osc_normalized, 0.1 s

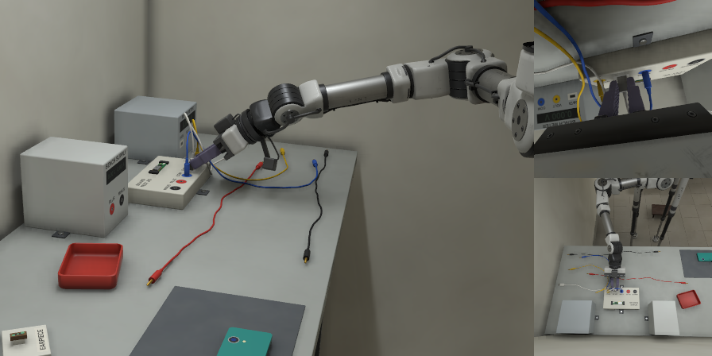R 890 -166 55, 78 13 -62, -17 98 -2, 15. Camera 303 1064 524, 31 -89 -34, -93 -35 6

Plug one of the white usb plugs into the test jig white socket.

[0.000, 0.000, 0.010, -0.005, 0.005, 0.004, 0.51]
